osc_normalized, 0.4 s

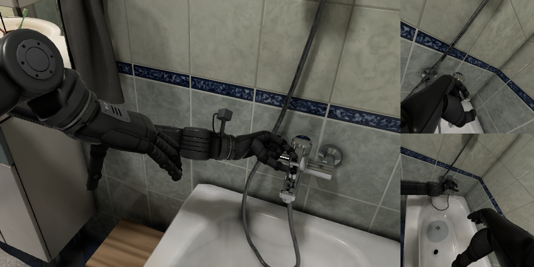R 343 -270 1185, 0 0 -100, 100 0 0, 96, tips 15 -12 123, 21 106 124, 4 106 125, -13 107 122, -28 104 102. L 721 -150 1000, 60 -73 -33, -78 -63 -1, 21, tips 15 -22 124, 16 -72 126, 6 -44 74, -10 -40 66, -22 -39 60. Camera 291 -683 1550, 29 76 -58, 93 -36 0

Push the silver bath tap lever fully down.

[0.006, 0.006, 0.000, 0.000, 0.000, 0.000, -1.00, 0.000, 0.000, 0.000, 0.000, 0.000, 0.000, 0.000, 0.000, 0.000, 0.000, 0.000, 0.000, 0.000, 0.000, 0.000, -0.038, 0.157, -0.097, 0.000, 0.000, 0.000, 0.58, 0.000, 0.000, 0.000, 0.008, -0.016, 0.004, 0.000, 0.000, 0.000, 0.000, 0.000, 0.000, 0.000, 0.000, 0.000]
